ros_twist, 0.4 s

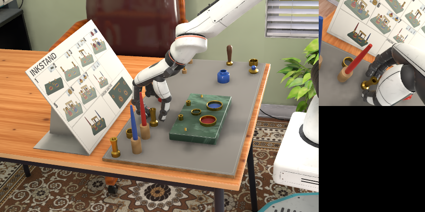R 566 130 793, 0 1 -100, 100 -9 0, 33, tips 21 39 176, 33 94 178, 9 94 178, -14 57 94, -30 55 84. Camera -6 1199 1513, 40 -77 -50, -91 -41 -8

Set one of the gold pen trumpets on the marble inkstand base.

twist: {linear: {x: 0.002, y: 0.001, z: -0.001}, angular: {x: 0.00, y: 0.00, z: 0.00}}
gripper: {position: 0.027}
thumb: {thumb_x: 0.000, thumb_y: 0.013, thumb_z: 0.000}
index: {index_x: 0.000, index_y: -0.010, index_z: 0.000}
middle: {middle_x: 0.000, middle_y: -0.010, middle_z: 0.000}
ring: {ring_x: 0.000, ring_y: 0.000, ring_z: 0.000}
little: {little_x: 0.000, little_y: 0.000, little_z: 0.000}
